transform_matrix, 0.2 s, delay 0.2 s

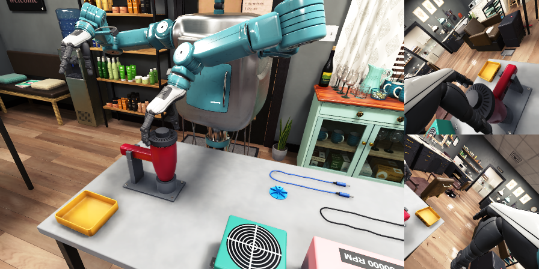R 457 -309 348, 25 7 -97, 93 25 26, 72, tips 15 -12 123, 16 105 124, 6 44 74. L 455 40 215, 0 1 -100, -98 18 0, 96, tips 15 10 124, 24 -100 126, 6 -104 125. Base. Camera 873 420 518, -75 -44 -48, -51 86 1
right matrix: -0.260 0.933 0.250 0.457 0.966 0.250 0.071 -0.309 0.003 0.260 -0.966 0.348; gripper: 0.072; thumb: 0.015 -0.012 0.123; index: 0.016 0.105 0.124; middle: 0.006 0.044 0.074
left matrix: -0.179 -0.984 -0.003 0.455 -0.984 0.179 0.008 0.040 -0.007 0.004 -1.000 0.215; gripper: 0.096; thumb: 0.015 0.010 0.124; index: 0.024 -0.100 0.126; middle: 0.006 -0.104 0.125
base: 0.000 0.000 0.000

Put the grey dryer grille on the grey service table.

right matrix: -0.260 0.933 0.250 0.457 0.966 0.250 0.070 -0.309 0.003 0.259 -0.966 0.348; gripper: 0.071; index: 0.016 0.106 0.124; middle: 0.006 0.043 0.074
left matrix: -0.779 -0.626 -0.007 0.454 -0.626 0.779 0.002 0.040 0.004 0.006 -1.000 0.215; index: 0.024 -0.104 0.124; middle: 0.006 -0.105 0.125
